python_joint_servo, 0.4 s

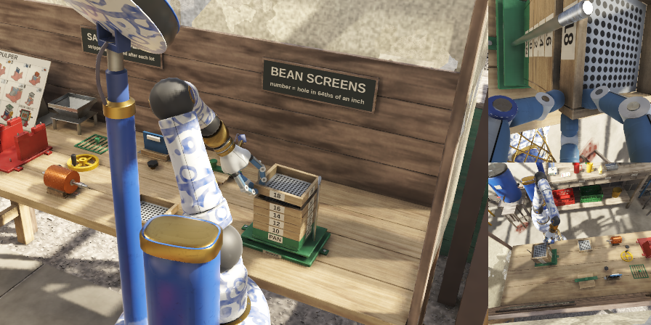R joints -71 22 -58 118 -21 49 154, 461 6 1006, 19 -54 -82, -60 -73 34, 12, tips 0 -14 144, 12 7 144, -12 7 144. Torso joints 519. Base. Camera -954 -301 1859, 86 21 -47, 25 -97 3
arm.servo_j([-1.234, 0.385, -1.009, 2.060, -0.373, 0.855, 2.679])
arm.gripper.move(0.012)
arm.move_thumb(0.000, -0.014, 0.144)
arm.move_index(0.012, 0.007, 0.144)
arm.move_middle(-0.012, 0.007, 0.144)
torso.move(0.519)
base.move(0.000, 0.000, 0.000)

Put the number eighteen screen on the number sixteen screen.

arm.servo_j([-1.194, 0.399, -0.986, 2.051, -0.349, 0.843, 2.640])
arm.gripper.move(0.000)
arm.move_thumb(0.000, -0.002, 0.138)
arm.move_index(-0.012, -0.003, 0.126)
arm.move_middle(0.006, -0.004, 0.132)
